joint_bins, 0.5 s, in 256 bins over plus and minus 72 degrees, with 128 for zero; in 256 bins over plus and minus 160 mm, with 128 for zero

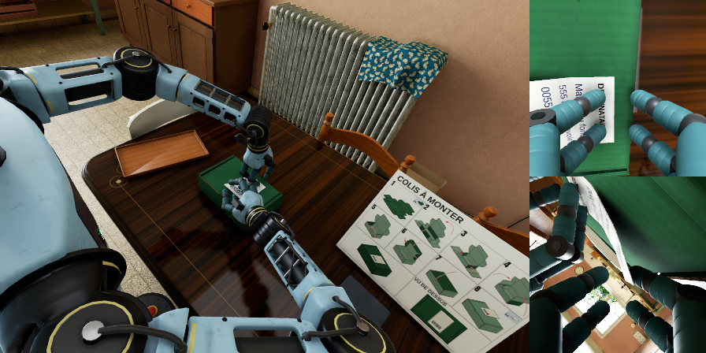R joints 74 43 -111 103 26 11 -99, 457 31 116, 24 92 -32, -69 -7 -72, 16, tips 18 -15 131, 19 16 131, -19 15 131, -19 -15 131. L joints 88 13 -105 67 -93 71 60, 568 48 90, 13 0 -99, 99 6 13, 21, tips 18 19 131, 19 -19 131, -19 -19 131, -19 19 131. Torso joints 676. Base. Camera 125 -350 715, 53 44 -72, 73 -67 13

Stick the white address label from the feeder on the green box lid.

128 128 128 127 128 128 128 33 128 128 128 128 127 128 128 128 128 128 128 128 128 128 128 128 128 128 128 62 128 128 128 128 127 129 128 127 128 128 128 128 128 128 128 128
